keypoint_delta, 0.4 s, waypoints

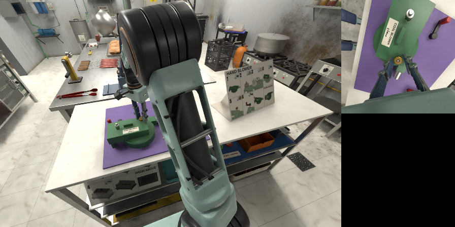R -149 470 504, 0 100 1, -83 -1 56, 35. Base. Camera 588, 0 66 75, 100 0 0

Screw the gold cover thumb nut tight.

R499500500508500548494501453 B500500500
